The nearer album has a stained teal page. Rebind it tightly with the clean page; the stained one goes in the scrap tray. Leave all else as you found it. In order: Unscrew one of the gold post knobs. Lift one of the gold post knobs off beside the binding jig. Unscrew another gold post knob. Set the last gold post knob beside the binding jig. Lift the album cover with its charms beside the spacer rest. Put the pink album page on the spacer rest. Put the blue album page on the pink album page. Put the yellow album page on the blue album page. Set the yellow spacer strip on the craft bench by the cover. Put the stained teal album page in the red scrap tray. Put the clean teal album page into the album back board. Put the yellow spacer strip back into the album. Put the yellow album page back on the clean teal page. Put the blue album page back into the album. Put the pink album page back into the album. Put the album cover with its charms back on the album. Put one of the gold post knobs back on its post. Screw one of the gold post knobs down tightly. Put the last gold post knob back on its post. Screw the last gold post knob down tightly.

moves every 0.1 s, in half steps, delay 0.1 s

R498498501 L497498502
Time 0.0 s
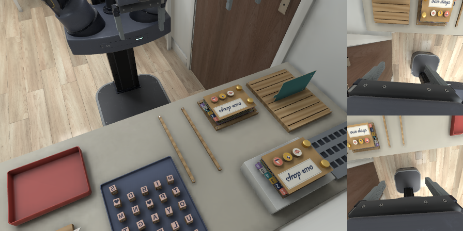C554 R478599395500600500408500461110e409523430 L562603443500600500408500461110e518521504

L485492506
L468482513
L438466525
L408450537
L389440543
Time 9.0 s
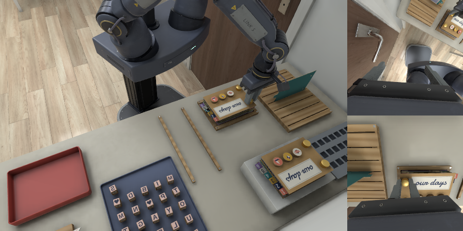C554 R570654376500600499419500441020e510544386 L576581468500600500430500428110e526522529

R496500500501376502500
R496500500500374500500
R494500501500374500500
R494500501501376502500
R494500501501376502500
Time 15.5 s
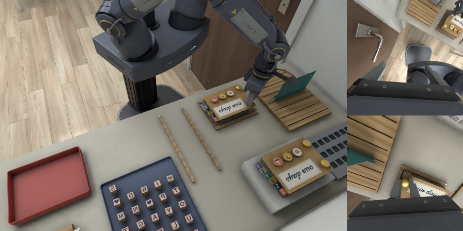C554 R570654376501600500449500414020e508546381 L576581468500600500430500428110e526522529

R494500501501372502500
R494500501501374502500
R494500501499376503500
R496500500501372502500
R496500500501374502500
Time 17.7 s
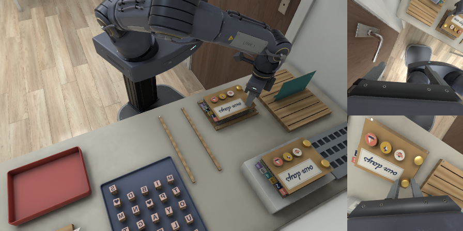C554 R570654376500600500557500582028e501562360 L575581468500600500430500428110e526522529

R498496501499570498500
R498498501499602498500e506484515
R498498501500620500500
R498500501500624500500
R498498501500626500500
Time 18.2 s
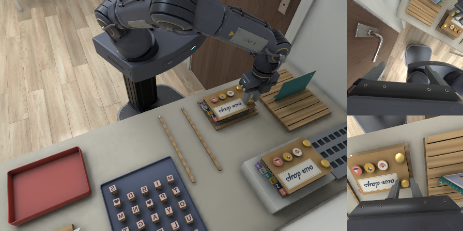C554 R570654376500600500597500522028e502559362 L575581468500600500430500428110e526522529

R497498502500626500500
R498498501500626500500
R498498501500626500500
R497498499500622500500e509482525
R497498499500622500500
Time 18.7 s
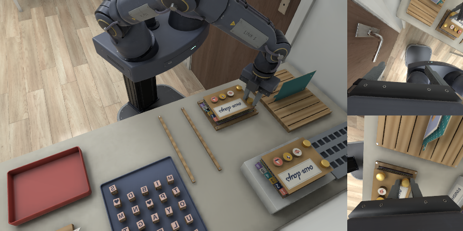C554 R569654376500600500555500416028e505551371 L575581468500600500430500428110e526522529

R498498501498626501500
R498498501498626501500
R498498501499622498500
R497498499499624498500
R498498501500624500500
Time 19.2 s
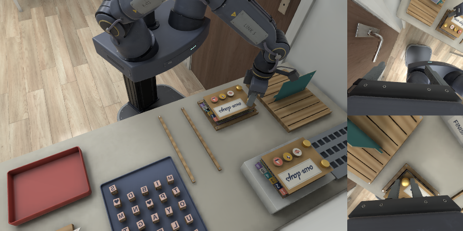C554 R569654376500600500460500409028e507547378 L575581468500600500430500428110e526522529

R498500501500624500500
R498500501500624500500e513492532
R498498501500624500500
R497498499500624500500
R497498499499622498500
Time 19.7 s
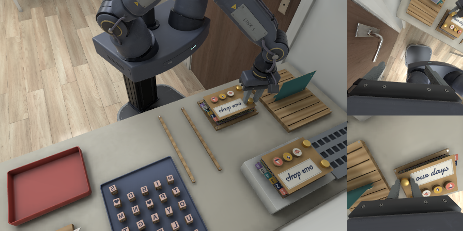C554 R570654376500600500400500495028e511544388 L575581468500600500430500428110e526522529

R498498501499624498500
R498500501500622500500
R498500501500626500500
R497498499500616500500
R498498501500574500500
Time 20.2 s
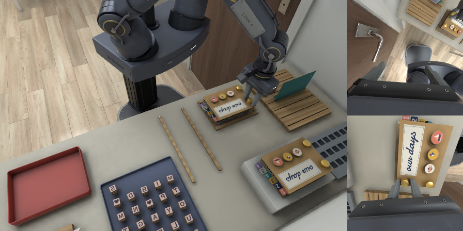C554 R570654376500600500451500587028e515543399 L575581468500600500430500428110e526522529

R497500499500530500500
hold
hold
R498498501500490500487
R498498501500474500500
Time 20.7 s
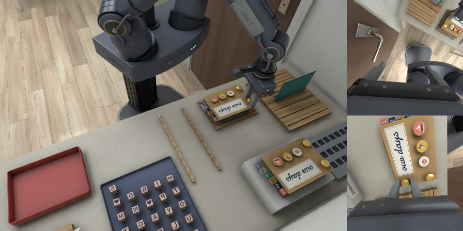C554 R570654376500600500471500596028e517544403 L575581468500600500430500428110e526522529

R498498501500436500500
R497498499500398500500
R496498500500378500500
R497498499502374499500
R497498499502374499492e480506447
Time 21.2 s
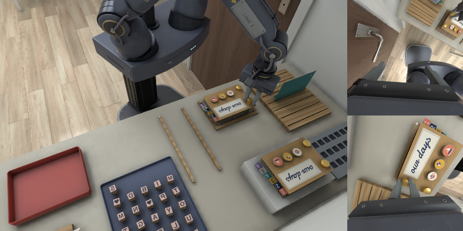C554 R570654376500600500414500550020e514543397 L575581468500600500430500428110e526522529

R497498499500374500500
R498500501500374500500
R498500501500374500500
R498500501502374499500
R498500501502372499500
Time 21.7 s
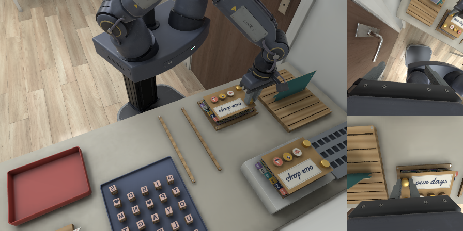C554 R570654376500600500417500444020e510545385 L575581468500600500430500428110e526522529

R498500501500376500500
R498500501500374500500
R498500501500374500500
R498500501500372500500
R498500501500374500500e487526459
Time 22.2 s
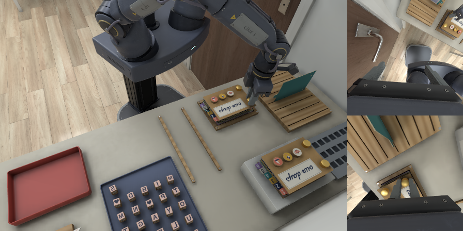C554 R570654376500600500514500401020e506549376 L575581468500600500430500428110e526522529

R498500501501372502500
R498500501501372502500
R498500501502374499500
R498500501502374499500
R498500501500374500500
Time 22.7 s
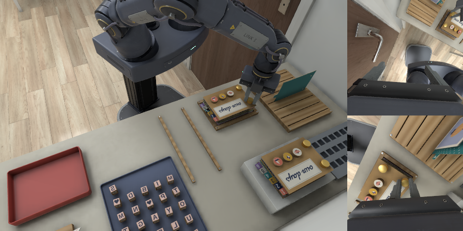C554 R570654376500600500598500480020e503556365 L575581468500600500430500428110e526522529

R498500501500374500500
R498500501500374500500
R497500502500374500500
R497500502501380502500
R498500501501422502500
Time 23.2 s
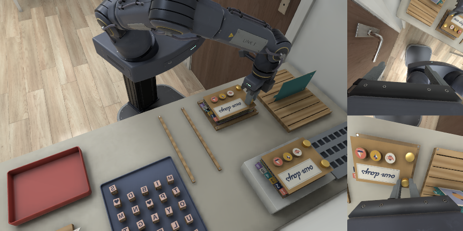C554 R570654376500600500562500579020e501562360 L575581468500600500430500428110e526522529

hold
R498500501500496500500
hold
R498500501500500500510
R498500501500504500508e499508494
R498500501500510500500e498504497
R497500499500520500500
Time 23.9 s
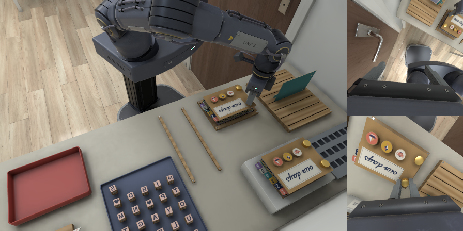C554 R570654376500600500551500586024e501563359 L575581468500600500430500428110e526522529

R498498501500534500500
R498498501500568500500
R498498501499602498500
R498496501499622498500
R498498501500624500500
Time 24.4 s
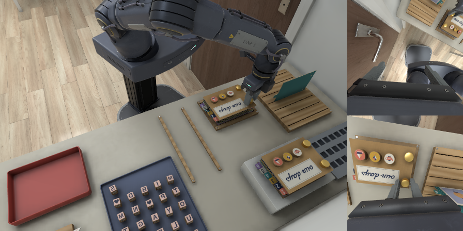C554 R570654376500600500590500544028e502558363 L575581468500600500430500428110e526522529

R498498501500628500500e510480522
R497498499500626500500
R497498499500626500500
R498498501500626500500
R498498501500624500500
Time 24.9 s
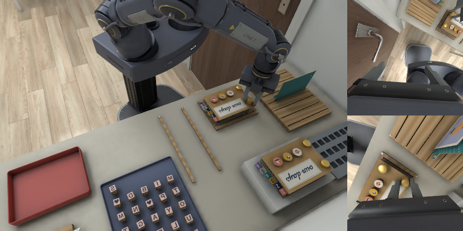C554 R569654376500600500585500448028e503554367 L575581468500600500430500428110e526522529

R498498501500624500500
R498498501500626500500
R498498501500626500500
R497498499500622500500
R497498499500624500500e512488530
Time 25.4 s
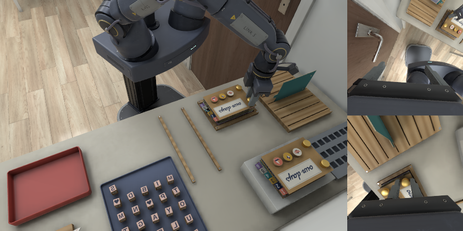C554 R570654377500600500491500400028e506548376 L575581468500600500430500428110e526522529

R498498501500624500500
R498500501500626500500
R498498501500624500500
R498498501500622500500
R498498501500626500500
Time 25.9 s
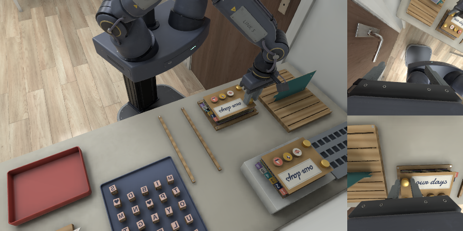C554 R570654376500600500407500463028e510545385 L575581468500600500430500428110e526522529

R498498501500622500500
R497498499500622500500
R497498499500624500500
R497500499500624500500
R498500501498614501500e516502537
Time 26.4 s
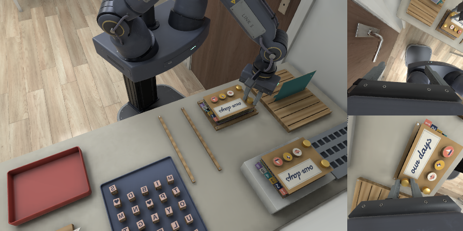C554 R569654376500600500426500567028e514543397 L575581468500600500430500428110e526522529

R498498501498576501500
R498498501500532500500
hold
hold
R497498499499490498487
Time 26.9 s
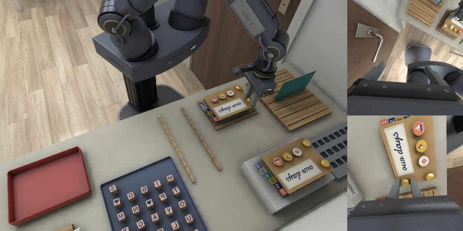C554 R570654376500600500472500596028e516543402 L575581468500600500430500428110e526522529

R497498499499474498500
R497498499500436500500
R498500501500398500500
R498500501500376500500
R498500501500374500500
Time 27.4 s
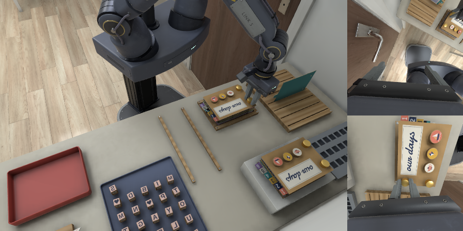C554 R570654376500600500435500576020e514543398 L575581468500600500430500428110e526522529

R498500501500374500493
R498500501502374499500
R498500501503372501500
R498500501501374502504
R498500501500374500500
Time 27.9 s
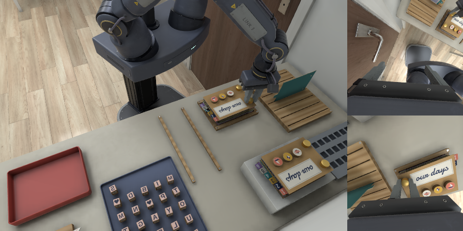C554 R570654376500600500403500474019e510544386 L575581468500600500430500428110e526522529

R498500501502376499500
R496500500502376499500
R496500500500372500500
R496500500500372500500e486524458
R498500501500374500500
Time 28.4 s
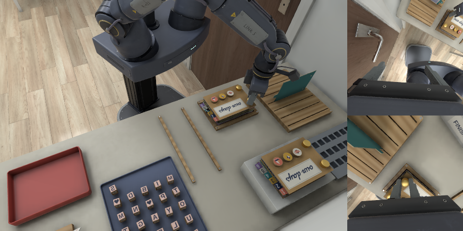C554 R570654376500600500481500402020e507548377 L575581468500600500430500428110e526522529

R497500499500374500500
R497500499500372500500
R497500499500374500500
R497500499500374500500
R498500501501370502500
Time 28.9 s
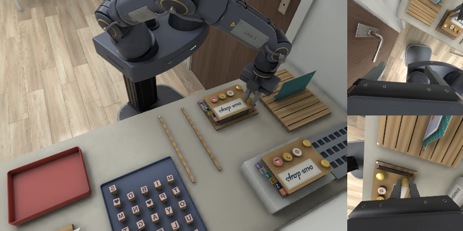C554 R570654376500600500579500439020e504553368 L575581468500600500430500428110e526522529

R498500501501372502500
R498500501500376500500
R498500501502374499500
R498500501502374499500e489530472
R498500501502380499500
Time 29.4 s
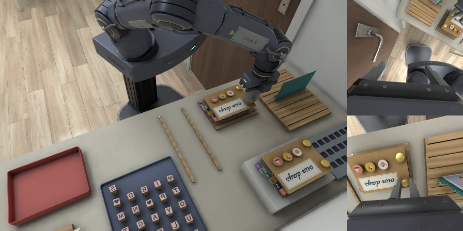C554 R570654376499600500589501545020e502559362 L575581468500600500430500428110e526522529

R498500501500424500500
hold
hold
hold
R498500501500504500510
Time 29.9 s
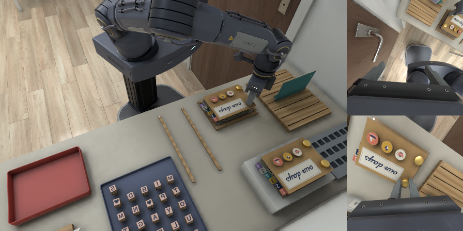C554 R570654376500600499551501586020e500563359 L575581468500600500430500428110e526522529

R498500501500508500508
R498500501500520500500
R498500501500534500500
R497498499500568500500
R497498499499602498500
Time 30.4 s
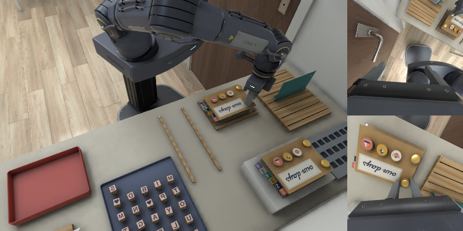C554 R569654376499600500566501575028e501562360 L575581468500600500430500428110e526522529

R498498501499620498500
R498498501500622500500e508482518
R498498501500624500500
R498498501500624500500
R499498503500624500500
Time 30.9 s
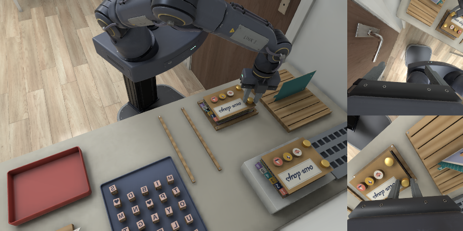C554 R569654376499600500598501481028e502557364 L575581468500600500430500428110e526522529

R498498501500624500500
R497498499498626501500
R498498501498624501500
R498500501500624500500
R498498501499622498500e509484525
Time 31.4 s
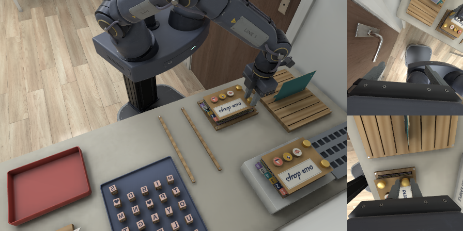C554 R570654377499600500528501404028e505551372 L575581468500600500430500428110e526522529

R497498499500624500500
R498498501500622500500
R498500501500624500500
R498498501500624500500
R497498499500622500500
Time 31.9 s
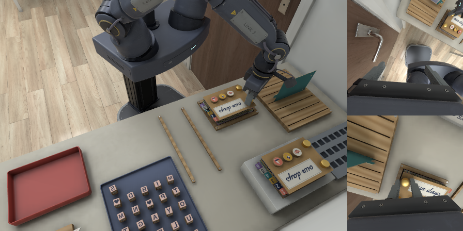C554 R570654377500600501428501431028e508546380 L575581468500600500430500428110e526522529

R499498498500620500500
R498500501498622501500
R498500501498624501500
R498498501499622498500
R497498499499622498500
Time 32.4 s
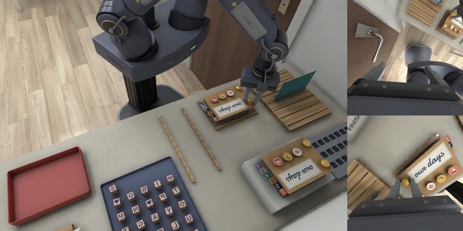C554 R570654376500600500405500532028e512544391 L575581468500600500430500428110e526522529

R497498499500622500500
R498500501500616500500e516502537
R498498501500574500500
hold
R497498499500504500500
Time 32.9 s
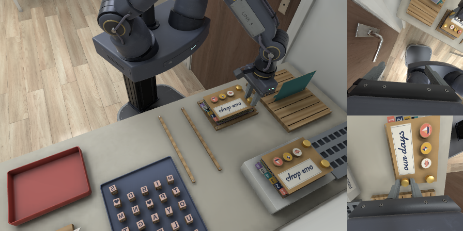C554 R570654376500600500463500593028e516543400 L575581468500600500430500428110e526522529

hold
R497500499500498500487
R498500501500490500500
R498498501500474500500
R498498501499436498500
R497498499499400498500
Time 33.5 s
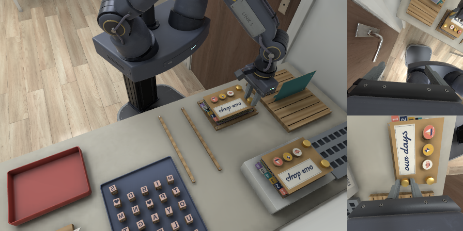C554 R570654376500600500451500587025e516543400 L575581468500600500430500428110e526522529

R497498499500382500500
R497498499500376500500
R498498501500376500492
R498498501500376500500
R498500501500376500500
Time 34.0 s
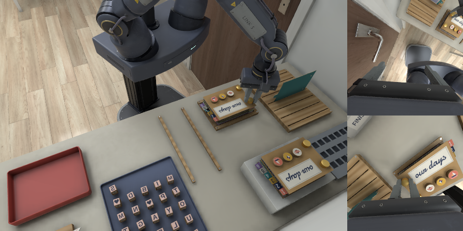C554 R570654376501600500400501502020e512543390 L575581468500600500430500428110e526522529

R498500501500374500500
R498500501500374500500
R498500501500374500500e484520454
R498500501500378500500
R498500501500376500500
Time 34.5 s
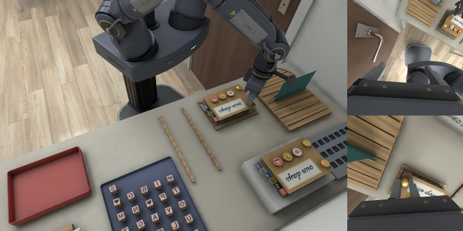C554 R570654376501600500453501412020e507546380 L575581468500600500430500428110e526522529

R498500501500374500500
R498500501500374500500
R498500501500376500500
R498500501500376500500
R498500501500374500500
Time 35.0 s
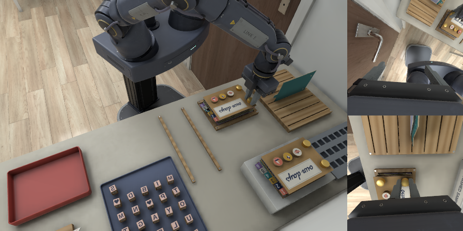C554 R570654376500600501558500419020e504552371 L575581468500600500430500428110e526522529

R497500502500376500500
R497500502500374500500
R498500501500376500500
R498500501500376500500e492528473
R497500499500376500500
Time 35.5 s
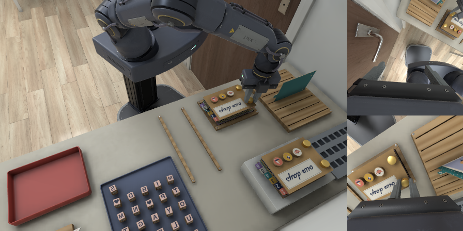C554 R570654376500600500599500516020e502557364 L575581468500600500430500428110e526522529

R497500499500376500500
R498498501500382500500
R498494501500426500500
R498492501500472500500
R497492499
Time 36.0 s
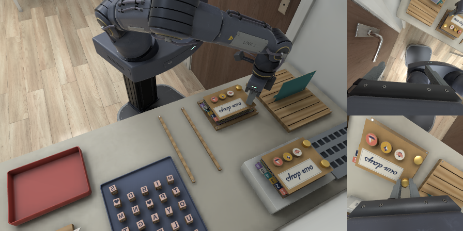C554 R570653376500600500551500586020e500563359 L575581468500600500430500428110e526522529

hold
hold
R498498501
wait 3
R499498503
hold
hold
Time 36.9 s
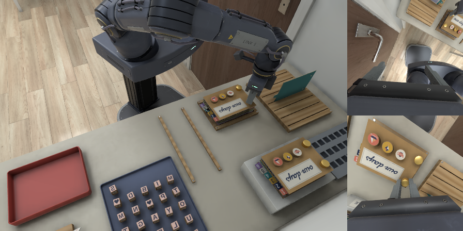C554 R570652376500600500551500586020e500562359 L575581468500600500430500428110e526522529

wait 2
R498496501
R498494501
R497490499500502500500
R501490497500518500500
R505488493499540498500
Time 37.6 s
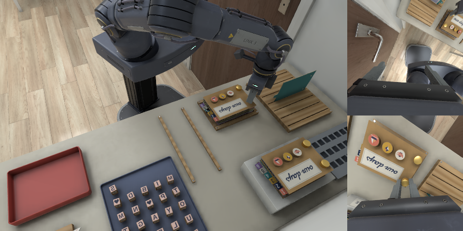C554 R570651376500600500555500584020e500561360 L575581468500600500430500428110e526522529

R509492488499568498500e506496506
R511494483500588500500
R513498482500600500500
R514496481500602500500
R514496481500606500500
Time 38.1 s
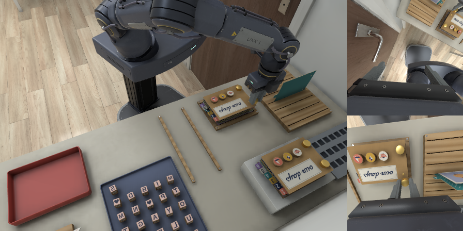C554 R573650373500600500595500532020e502560361 L575581468500600500430500428110e526522529

R514498481500606500500
R514500481500604500500
R514498481500604500500
R514498481499606498500e514500513
R514498481497606499500
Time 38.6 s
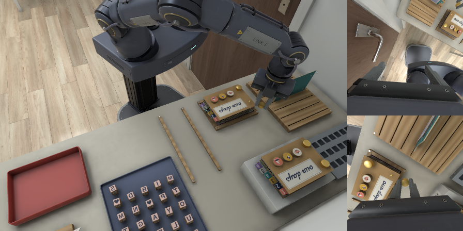C554 R577650367499600501582501443020e506558366 L575581468500600500430500428110e526522529

R514502481500604500500
R514504481500600500500
R511512483500590500500
R508518486500578500500
R506528490499556498500
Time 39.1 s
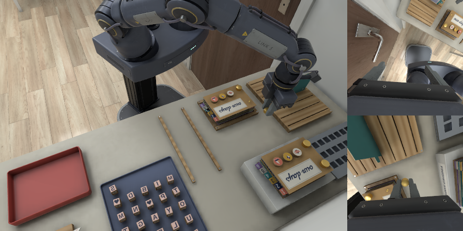C554 R581652363500600501510501401020e510559370 L575581468500600500430500428110e526522529

R503538494499534498500
R501550497500516500500
R499554498
R497544499
R497524499
